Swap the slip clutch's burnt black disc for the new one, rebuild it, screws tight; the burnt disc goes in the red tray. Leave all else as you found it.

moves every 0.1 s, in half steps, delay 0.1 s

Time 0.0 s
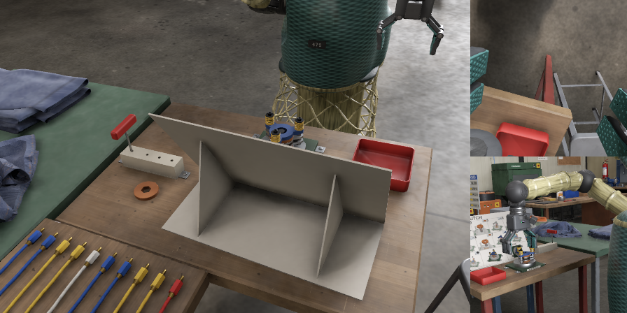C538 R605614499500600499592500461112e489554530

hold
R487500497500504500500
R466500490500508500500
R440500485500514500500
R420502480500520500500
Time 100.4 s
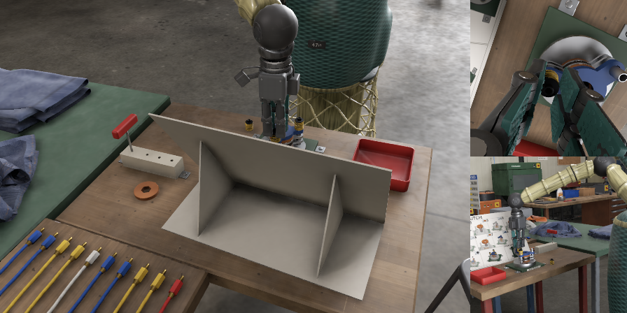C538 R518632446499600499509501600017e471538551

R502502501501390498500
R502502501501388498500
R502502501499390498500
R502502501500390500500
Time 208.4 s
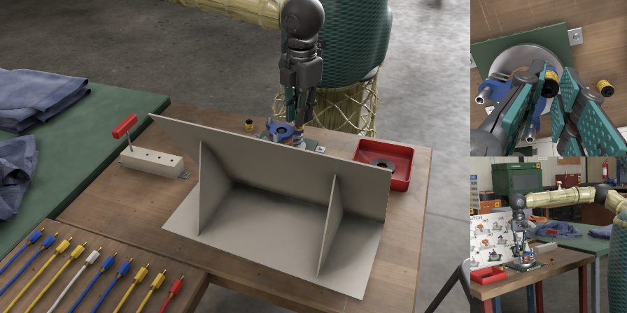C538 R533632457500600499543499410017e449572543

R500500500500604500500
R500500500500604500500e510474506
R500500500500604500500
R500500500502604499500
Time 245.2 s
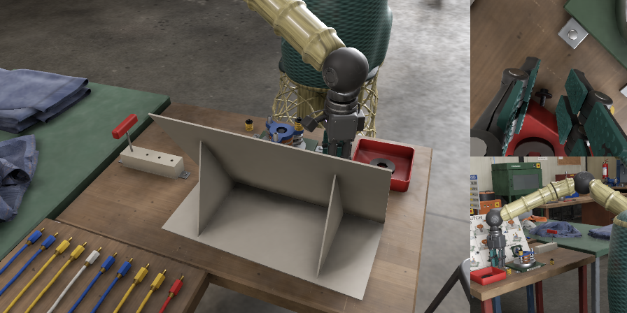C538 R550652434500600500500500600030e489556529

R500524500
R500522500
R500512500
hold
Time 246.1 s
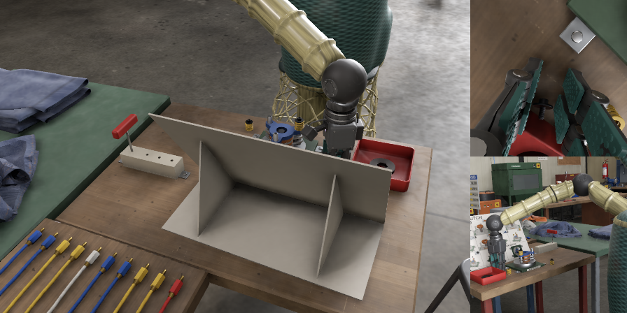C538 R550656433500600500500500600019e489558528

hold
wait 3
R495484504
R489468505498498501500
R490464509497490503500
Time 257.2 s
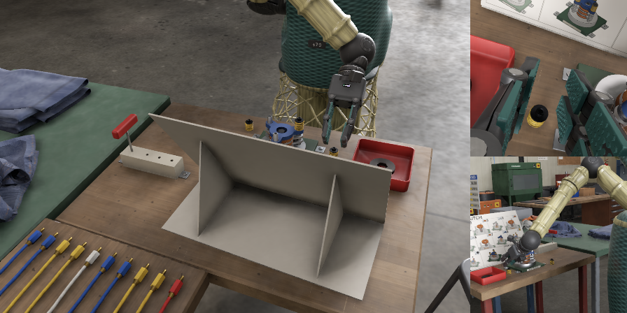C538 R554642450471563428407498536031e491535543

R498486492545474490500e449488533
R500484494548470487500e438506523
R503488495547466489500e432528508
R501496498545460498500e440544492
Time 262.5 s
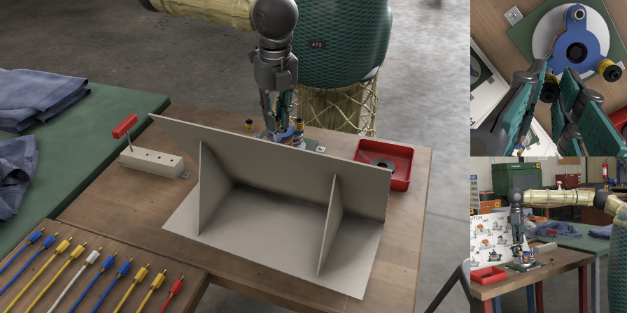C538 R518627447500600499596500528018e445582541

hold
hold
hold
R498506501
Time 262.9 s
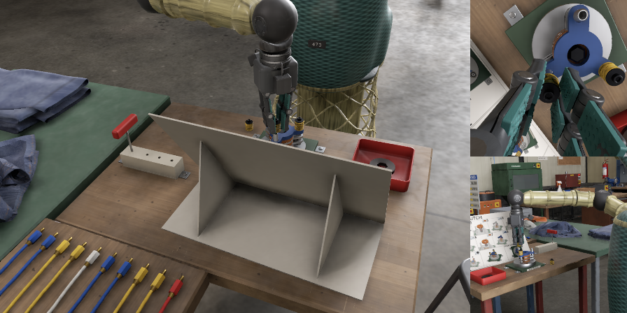C538 R518628446500600499596500528018e445582541

R498514501
R498518501
R500520500
R500518500
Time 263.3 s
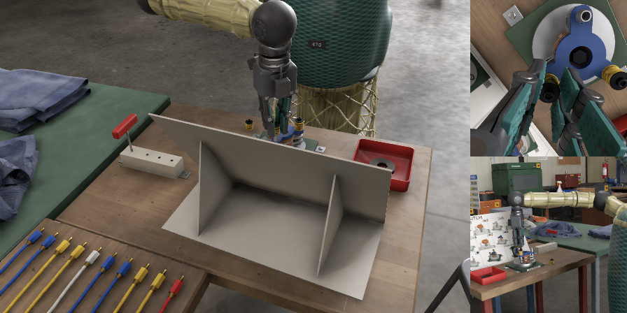C538 R517631446500600499596500528018e445584541

R500514500
R500512500
R500512500
hold
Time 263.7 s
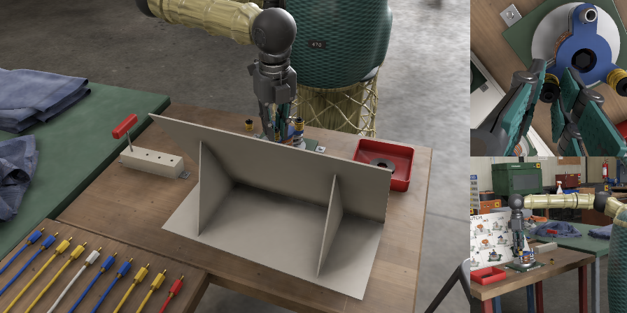C538 R517634446500600499596500528018e444585541

R501502502500500500510
R501500502501500502508
hold
R502498499500500500500
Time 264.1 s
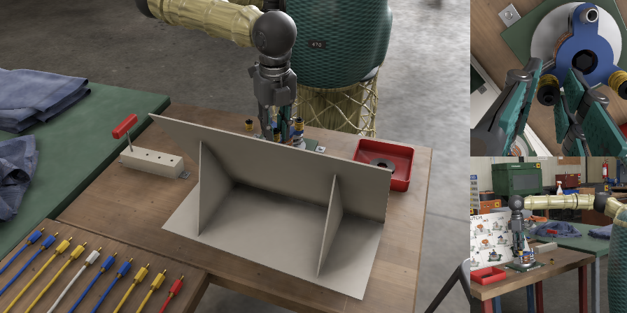C538 R517635447500600500596501528026e444585541

hold
hold
R500488500
R500478500
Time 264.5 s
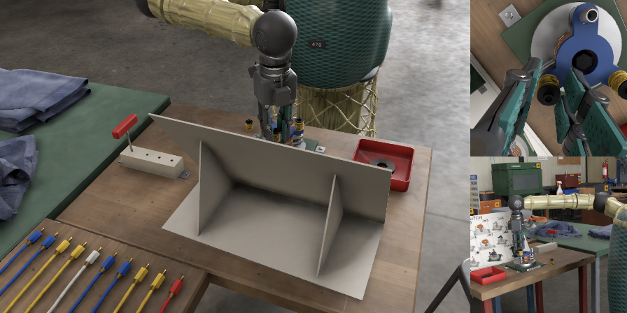C538 R517634446500600500596500528026e445585541

R500482500
hold
hold
R500500500500500500474
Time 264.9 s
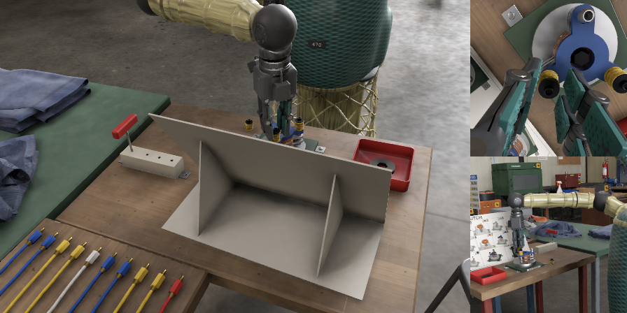C538 R517632446500600500596500528026e445584541

hold
hold
hold
R501500502500508500500
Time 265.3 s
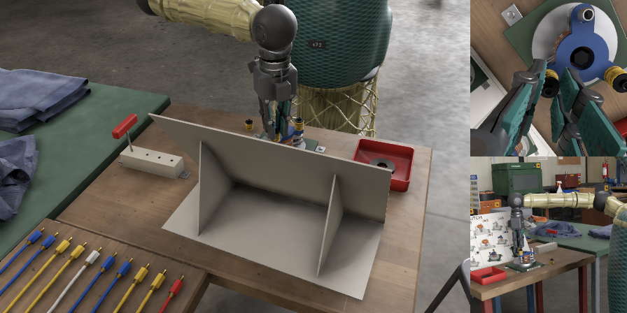C538 R517632446500600499596500527017e445584541

R501500502500544500500
R501500502500584500500
R501500502500600500500e503486503
R501500502500604500500
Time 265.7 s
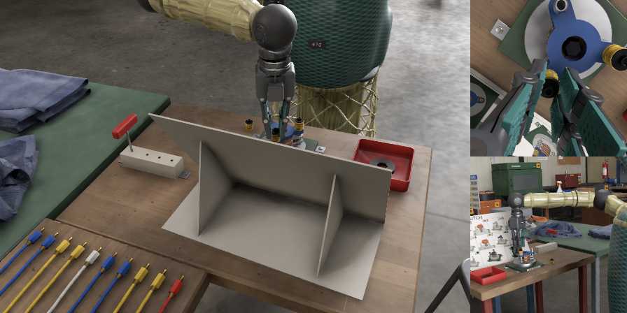C538 R517632446500600499597500476017e445581542

R501500502500606500500
R501500502502606499500
R501500502502604499500
R501500502500606500500
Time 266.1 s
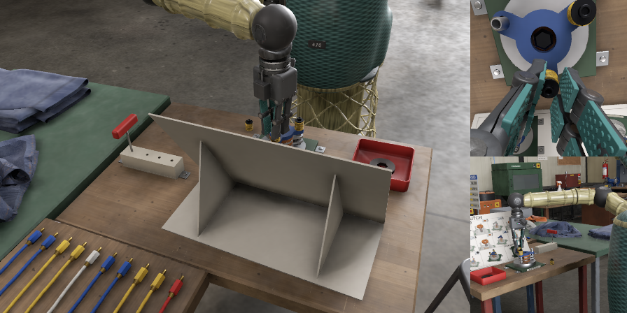C538 R517632446500600499543499409017e447576543

R501500502500606500500
R501500502500606500500
R501500502500606500500
R501500502502604499500e509478504
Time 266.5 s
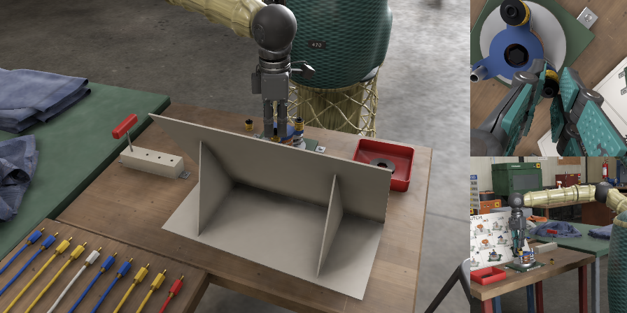C538 R518632446500600499465499406017e448570545

R501500502502604499500
R501500502500606500500
R501500502500606500500
R501500502500606500500
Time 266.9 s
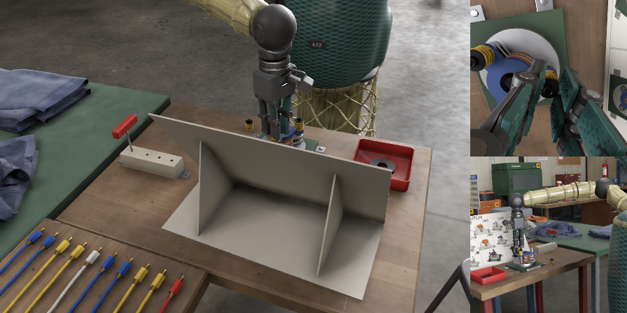C538 R518632446501600499409500460017e451564546

R501500502500606500500
R501500502502604499500
R501500502502604499500
R501500502501606502500
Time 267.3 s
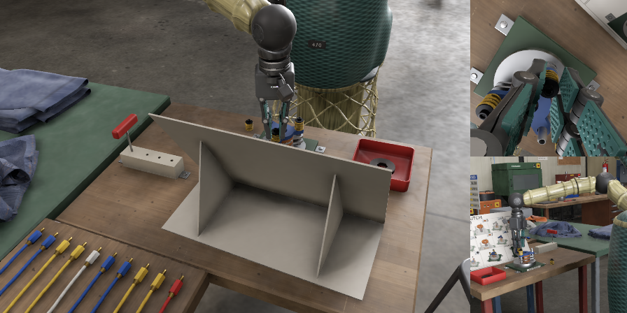C538 R518632446501600499404501527017e455556547

R501500502501606502500
R501500502500608500500
R501500502500610500500
R501500502500610500500
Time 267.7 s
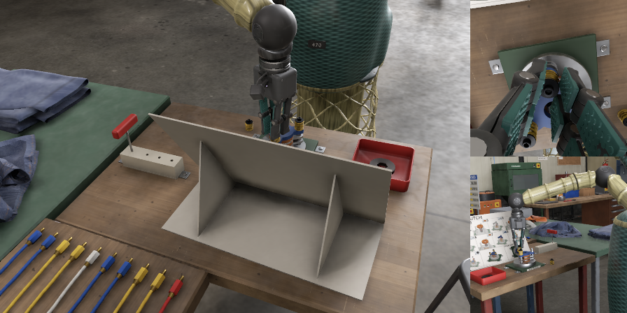C538 R518632446500600499463501593017e461547549

R501500502502610499500
R501500502502612499500
R501500502501612502500
R501500502501610502500
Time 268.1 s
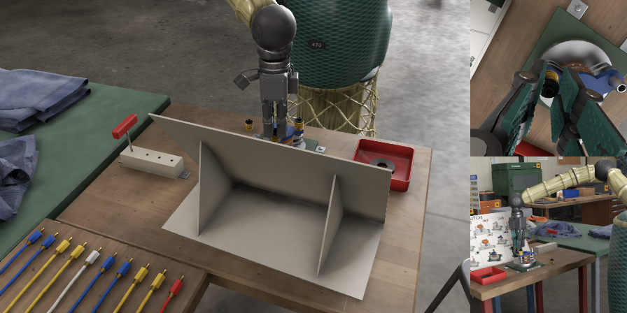C538 R518632446500600499535501594017e471538551

R501500502500602500500
R501500502500562500500
R501500502502522501500
hold
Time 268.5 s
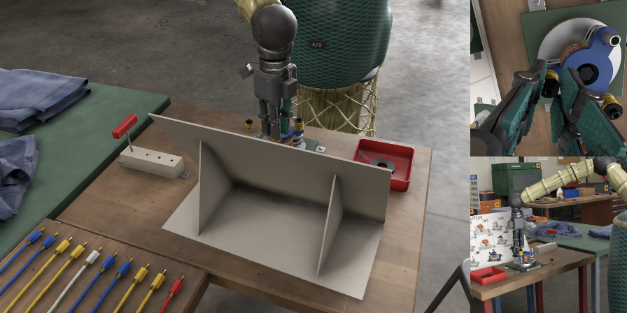C538 R518632446500600499575501566017e478533552

hold
R501500502500500500510
R501500502500500500509
hold
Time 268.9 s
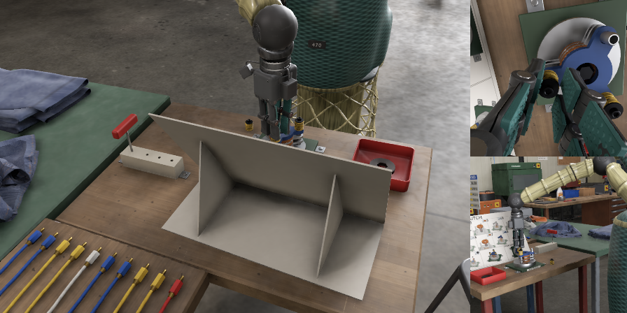C538 R518632447500600499575501566026e478533552

hold
R500498500500492500500
R500500500500454500500
R500500500500412500500
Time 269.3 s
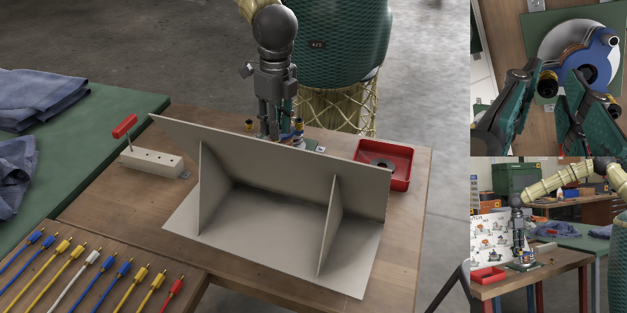C538 R518632447500600499565501576026e475535551

R500502500500394500500
R500500500500392500500
R502500499500390500500
R502500499500390500500
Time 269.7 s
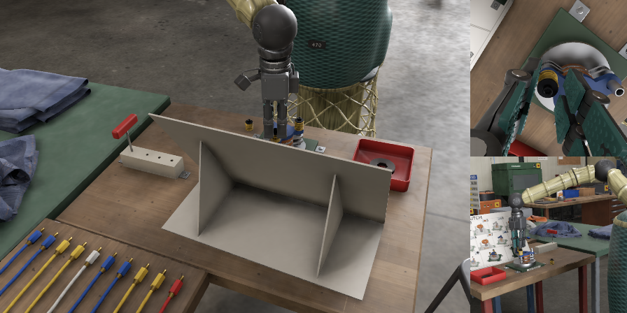C538 R518632447500600499488501599026e465544550

R500502500500390500500
R500502500500392500500
R502500499500394500500
R502500499500396500500
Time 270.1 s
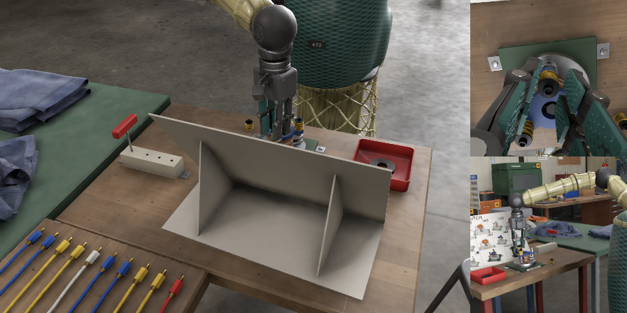C538 R518632446500600499419501558026e457553548

R500500500500396500500
R501502502501396502500
R500500500500396500500
R502500499500396500500
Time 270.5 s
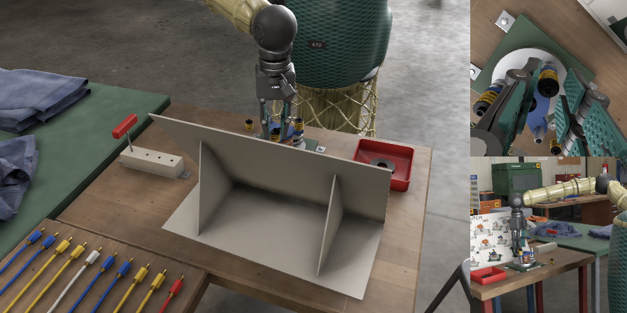C538 R518632446500600499404500473026e452561546

R500500500500396500500
R500500500500396500500
R500500500500398500500
R500500500500396500500
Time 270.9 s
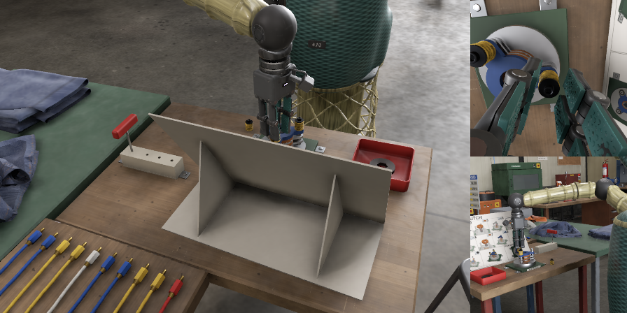C538 R518632446501600499443499418026e449568545

R501500502500396500500
R502500499500396500500
R500502500501396502500
R500500500501396502500
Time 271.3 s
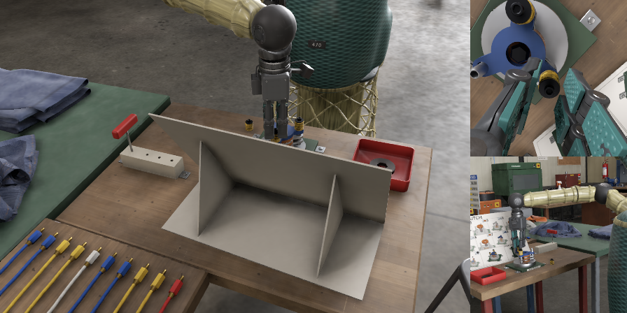C538 R517632446500600499529499404026e447574544

R500500500500396500500
R500500500500396500500
R502500499500396500500
R502500501500396500500
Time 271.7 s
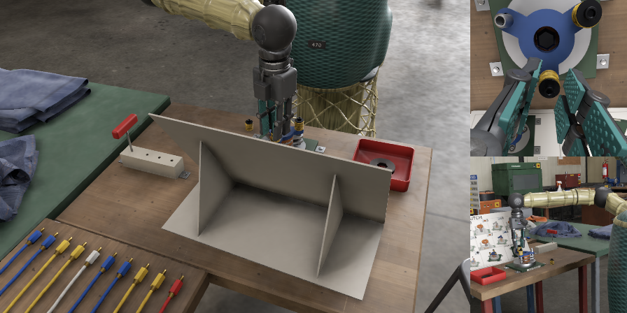C538 R517632446500600499589500453026e446579542

R500500500500396500500
R498500501500396500500
R500500500500404500500
R502500499501440502500
